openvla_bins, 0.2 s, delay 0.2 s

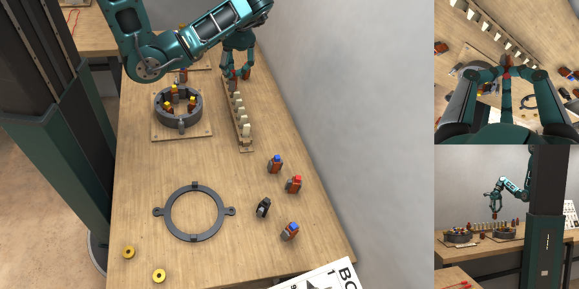R 47 -215 803, -4 62 78, 32 75 -58, 11, tips 0 -14 152, 11 6 150, -12 7 152. Base. Camera 665, 5 -62 -78

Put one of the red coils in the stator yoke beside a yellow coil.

91 120 135 128 133 134 0 128 128 128 128 128 128 128 127 127 128 128 128
